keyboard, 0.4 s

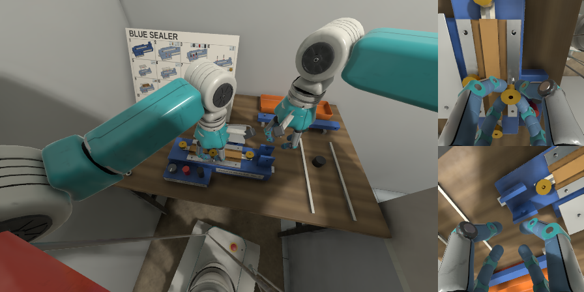R 169 312 245, 3 100 1, -9 0 100, 34, tips 0 -24 123, 24 0 123, 0 23 123, -23 0 123. L -17 360 227, -1 100 -1, 57 0 -82, 19, tips 0 16 123, 16 0 123, 0 -16 123, -16 0 123. Base. Head 20 55. Camera 456, 0 82 57, 100 0 0

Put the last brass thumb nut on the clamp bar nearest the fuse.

R> x1 L> a1 f7 s3 x15
